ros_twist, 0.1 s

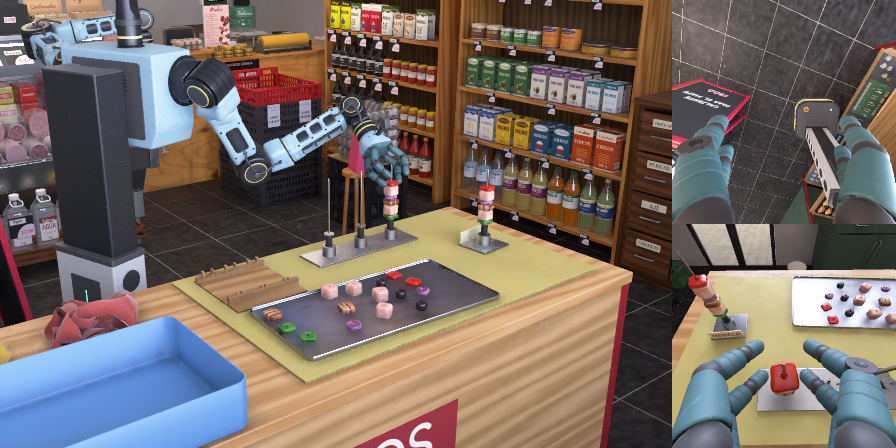R 369 -573 183, -27 -72 -65, -94 34 1, 39, tips 19 -28 131, 19 28 131, -19 25 131, -19 -26 130. L 419 342 302, 0 0 -100, 0 -100 0, 112, tips 19 66 131, 19 -66 131, -19 -66 131, -19 66 131. Base. Camera -1313 -1493 751, 79 51 -34, 55 -84 0

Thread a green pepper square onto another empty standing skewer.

right_twist: {linear: {x: -0.001, y: -0.001, z: 0.103}, angular: {x: 0.00, y: 0.00, z: 0.00}}
right_gripper: {position: 0.040}
right_thumb: {thumb_x: 0.000, thumb_y: 0.000, thumb_z: 0.000}
right_index: {index_x: 0.000, index_y: 0.000, index_z: 0.000}
right_middle: {middle_x: 0.000, middle_y: 0.000, middle_z: 0.000}
right_ring: {ring_x: 0.000, ring_y: 0.000, ring_z: 0.000}
left_twist: {linear: {x: 0.000, y: 0.000, z: 0.000}, angular: {x: 0.00, y: 0.00, z: 0.00}}
left_gripper: {position: 0.112}
left_thumb: {thumb_x: 0.000, thumb_y: 0.000, thumb_z: 0.000}
left_index: {index_x: 0.000, index_y: 0.000, index_z: 0.000}
left_middle: {middle_x: 0.000, middle_y: 0.000, middle_z: 0.000}
left_ring: {ring_x: 0.000, ring_y: 0.000, ring_z: 0.000}
cmd_vel: {linear: {x: 0.000, y: 0.000}, angular: {z: 0.00}}
